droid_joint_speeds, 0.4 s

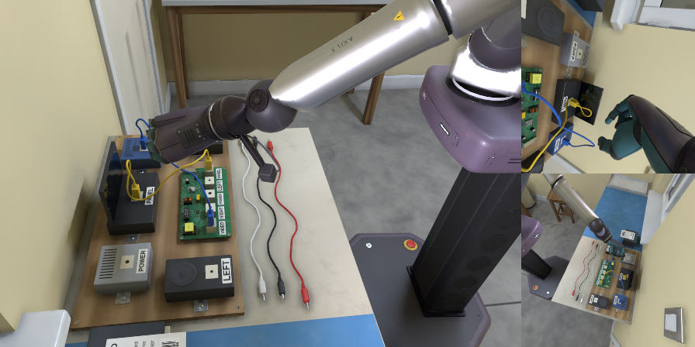R joints -55 56 -43 92 -83 13 59, 676 122 210, 42 -75 -52, 82 55 -13, 15, tips 15 26 124, 15 67 125, 6 44 74, -10 40 66, -21 39 59. Torso joints 710. Base. Camera 545 690 656, -5 -74 -68, -100 4 3

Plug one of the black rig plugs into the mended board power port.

[0.60, -0.83, 0.50, 0.65, -1.18, -0.52, -0.48, 0.84, 0.000, 0.000, 0.000, 0.000, 0.000, 0.000, 0.000, 0.000, 0.000, 0.000, 0.000, 0.000, 0.000, 0.000, 0.000, -0.001, 0.000, 0.000, 0.000]
